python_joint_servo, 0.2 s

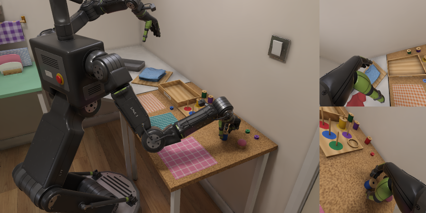R joints -2 37 43 91 50 -83 -32, 370 -579 35, -1 0 -100, 100 -2 -1, 44, tips 14 17 124, 24 76 125, 6 76 125, -10 40 66, -22 40 59. L joints 111 7 -80 89 73 -98 79, 480 -63 366, 0 0 -100, -100 0 0, 96, tips 15 12 123, 21 -106 124, 4 -106 125, -13 -107 122, -28 -104 102. Torso joints 399. Base. Camera -513 -910 731, 66 53 -52, 62 -78 -1
right.servo_j([-0.028, 0.650, 0.747, 1.581, 0.876, -1.443, -0.550])
right.gripper.move(0.044)
right.move_thumb(0.014, 0.017, 0.124)
right.move_index(0.024, 0.076, 0.125)
right.move_middle(0.006, 0.076, 0.125)
right.move_ring(-0.010, 0.040, 0.066)
right.move_little(-0.022, 0.040, 0.059)
left.servo_j([1.930, 0.117, -1.390, 1.547, 1.280, -1.705, 1.385])
left.gripper.move(0.096)
left.move_thumb(0.015, 0.012, 0.123)
left.move_index(0.021, -0.106, 0.124)
left.move_middle(0.004, -0.106, 0.125)
left.move_ring(-0.013, -0.107, 0.122)
left.move_little(-0.028, -0.104, 0.102)
torso.move(0.399)
base.move(0.000, 0.000, 0.000)

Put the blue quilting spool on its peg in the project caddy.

right.servo_j([-0.027, 0.650, 0.745, 1.583, 0.876, -1.443, -0.548])
right.gripper.move(0.034)
right.move_thumb(0.015, 0.022, 0.124)
right.move_index(0.024, 0.071, 0.125)
right.move_middle(0.006, 0.071, 0.125)
right.move_ring(-0.010, 0.040, 0.065)
